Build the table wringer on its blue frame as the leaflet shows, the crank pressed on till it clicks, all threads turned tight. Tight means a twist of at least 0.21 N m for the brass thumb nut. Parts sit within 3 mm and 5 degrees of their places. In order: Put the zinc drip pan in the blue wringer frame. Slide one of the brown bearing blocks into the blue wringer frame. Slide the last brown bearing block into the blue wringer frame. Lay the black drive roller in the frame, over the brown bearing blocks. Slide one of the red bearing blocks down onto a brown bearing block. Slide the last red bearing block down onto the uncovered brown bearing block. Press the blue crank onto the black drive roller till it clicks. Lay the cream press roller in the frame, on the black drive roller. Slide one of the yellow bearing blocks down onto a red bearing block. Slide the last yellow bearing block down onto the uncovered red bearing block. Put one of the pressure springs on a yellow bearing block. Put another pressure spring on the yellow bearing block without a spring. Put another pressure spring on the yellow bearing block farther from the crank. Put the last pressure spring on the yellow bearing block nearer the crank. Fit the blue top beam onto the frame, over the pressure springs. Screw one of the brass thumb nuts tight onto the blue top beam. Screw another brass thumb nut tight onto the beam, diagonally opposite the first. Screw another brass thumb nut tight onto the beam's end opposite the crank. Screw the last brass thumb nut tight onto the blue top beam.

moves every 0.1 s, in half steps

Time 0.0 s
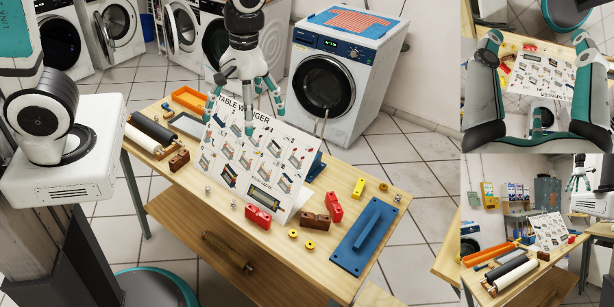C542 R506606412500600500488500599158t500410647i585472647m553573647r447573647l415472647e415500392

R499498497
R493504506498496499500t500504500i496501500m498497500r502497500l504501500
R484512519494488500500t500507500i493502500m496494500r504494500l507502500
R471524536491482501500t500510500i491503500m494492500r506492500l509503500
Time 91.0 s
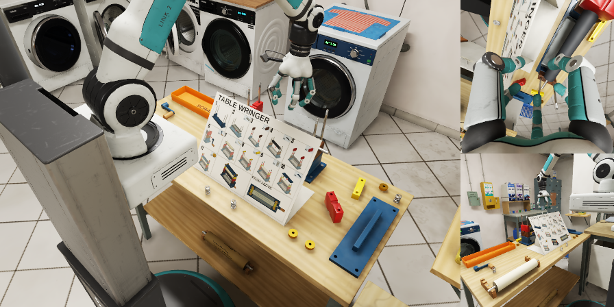C542 R547640472489599492590513540068t500456646i539488647m524533647r476533647l461488647e487519428

R602504436507422514500t500504500i497501500r502497500
R601506434509420513500
R599508435512420514500t500506498i489504497m493491497r506491497l510504497
R593518436514420515500t500501500i499500500m499499500r501499500l501500500
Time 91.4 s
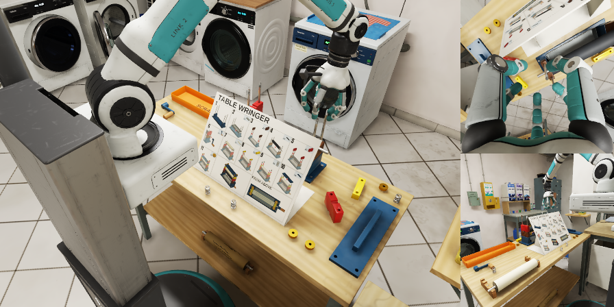C542 R570642459483598490550517585058t500461646i535489646m521530646r479529646l465489646e502529424

R586528435516420514500t500505499i493502498m496494498r504494498l507502498
R573544437516418514500t500499501i504498501m503504501r497504501l496499501
R560562437519416515500t500499501i504499501
R547580438521416516500
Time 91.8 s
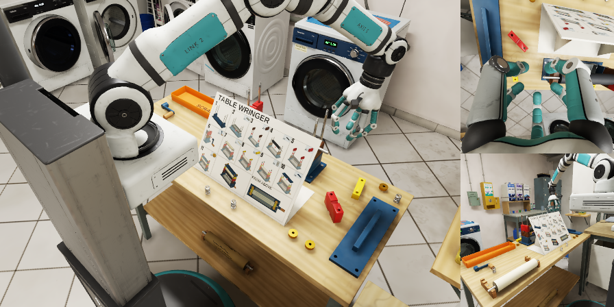C542 R586652445476597491490507599056t500463646i533489646m521529646r479529646l466489646e515545420

R529596441526418516500
R511612445526424516500
R494618452525430514500
R485614461523438511500
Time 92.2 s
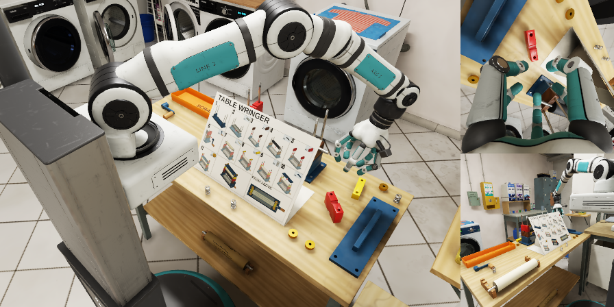C542 R590672434469595493443487581059t500462647i536489647m522531646r478531646l465489646e525563415

R484598468521450507500
R485578474516462505500
R488554481512472505500
R492534488508482503500
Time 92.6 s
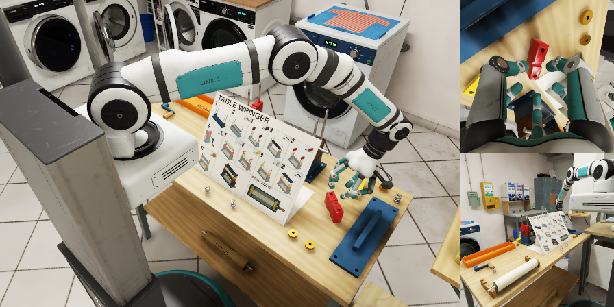C542 R587693427464593495419472552060t500462647i536489647m522531646r478531646l464489646e528575413

R495514494504492500500
hold
hold
hold
hold
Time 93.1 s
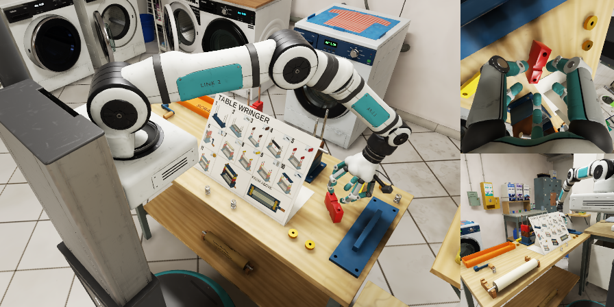C542 R587696426464593496418471548060t500462647i536489647m522531646r478531646l464489646e529577412

hold
R495498503
hold
hold
hold
